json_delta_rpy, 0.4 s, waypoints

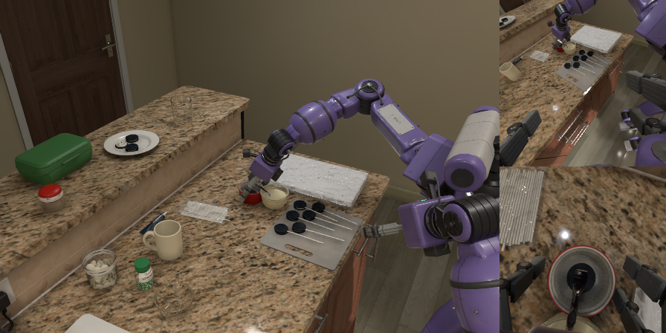R 558 -571 33, 35 -30 -88, -65 -76 0, 112. L 411 64 330, 1 -77 -64, -100 -3 3, 128. Camera 890 701 918, -22 -83 -51, -97 26 -1

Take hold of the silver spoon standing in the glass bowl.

{"right": {"position": {"x": -6.3, "y": 5.4, "z": 32.0}, "rotation": {"roll": 0.3, "pitch": 0.2, "yaw": 0.0}}}
